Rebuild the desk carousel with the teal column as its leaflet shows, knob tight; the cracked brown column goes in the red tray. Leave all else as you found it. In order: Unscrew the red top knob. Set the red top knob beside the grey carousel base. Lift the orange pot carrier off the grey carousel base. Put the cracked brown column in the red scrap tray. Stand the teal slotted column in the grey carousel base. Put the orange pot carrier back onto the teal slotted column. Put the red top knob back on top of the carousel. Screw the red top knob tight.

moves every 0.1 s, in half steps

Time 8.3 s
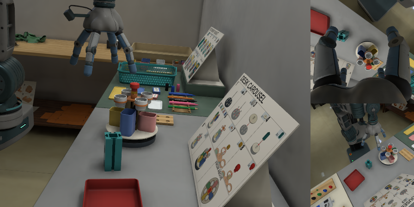C520 R466552467500600500524500597160t500407658i593500658m500593658r407500658e405495443

hold
R500494500
R500482500e500482500
R500464500e502464499
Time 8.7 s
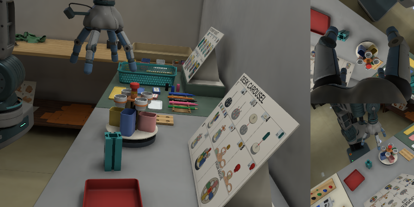C520 R466549467500600500524500597160t500407658i593500658m500593658r407500658e404494443

R500450500e498452501
R500442500e491454504
R500442500e490454502
R500448500e496454500
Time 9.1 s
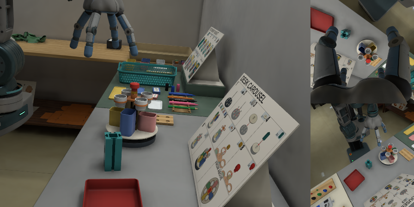C520 R466538467501600499524501597160t500407658i593500658m500593658r407500658e403484443

R500454500e504456500
R500466500e514456497
R500482500e512476497
hold
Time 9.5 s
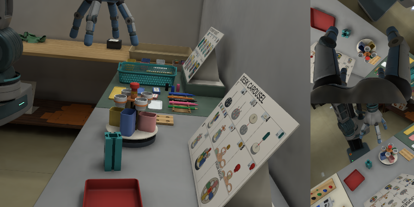C520 R466532467500600500524500597160t500407658i593500658m500593658r407500658e405476443

hold
hold
hold
R504502505500524500500t500504500i496500500m500496500r504500500e515502483
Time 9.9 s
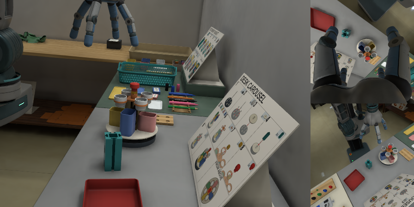C520 R466532467500600500524500597160t500407658i593500658m500593658r407500658e405476443

R511506511500550500500t500512500i488500500m500488500r512500500e528506472
R515510516500576500500t500512500e529510476
R519514521502592499500t500511499i489500499m500489499r511500499e525512486
R520514524502600499500t500511499i490500499m500490499r510500499e519512495
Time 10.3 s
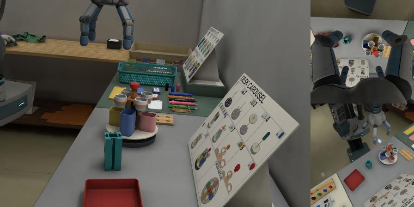C520 R470534471500600500575500566139t500422657i580500658m500580658r420500658e410478439

R520514524502604499500t500512500i489500500m500489500r511500500
R520514524502606499500t500513500i488500500m500488500r512500500
R520512524502606499500t500513500i488500500m500488500r512500500
R522512524500604500500t500512500i488500500m500488500r512500500
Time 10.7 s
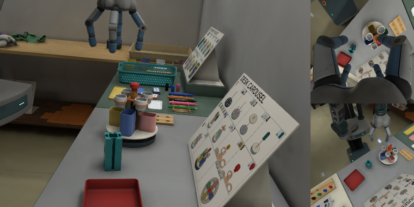C520 R474538476499600500600501494109t500438657i566500657m500566657r434500657e413480440

R522512524499604498500t500512500i488500500m500488500r512500500e515520516
R522510524499604498500t500512500i488500500m500488500r512500500e516518519
R520510522501604497500t500512500i488500500m500488500r512500500e514514518
R523512525499604498500t500512500i488500500m500488500r512500500e513506523
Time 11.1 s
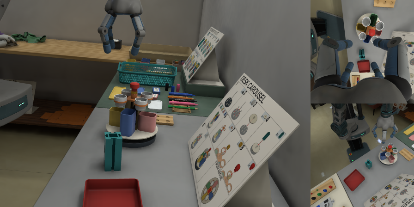C520 R479541481500600500567500426080t500453657i552500658m500552658r448500658e417483444

R522512524500604500500t500512500i488500500m500488500r512500500e518510525
R520512522500604500500t500512500i488500500m500488500r512500500e520512522
R522514524500604500500t500505500i488500500m500488500r512500500e521518520
R520514524501604497500t500504500i495500500m500495500r505500500e518518529
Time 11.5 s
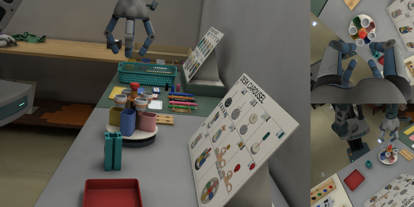C520 R483543485499600500505500400056t500464657i540500658m500540658r460500658e422486449

R520514524501604497500t500502500i495500500m500495500r505500500e517516532
R518514523499598498500t500503499i496500499m500496499r504500499e518510529
R519514521500590500500t500509497i487500496m500487496r513500496
R515510516500570500500t500503500i496500499m500496499r504500499
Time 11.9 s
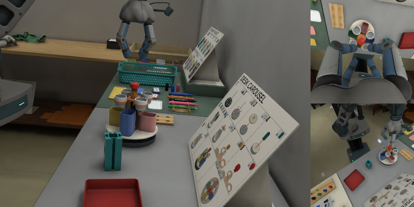C520 R488546491500600500433500426041t500471656i530500656m500530656r470500656e426490456

R508508510500546500500t500506498i490500497m500490497r510500497
R504504505499524498500t500495502i504500502m500504502r496500502
hold
hold
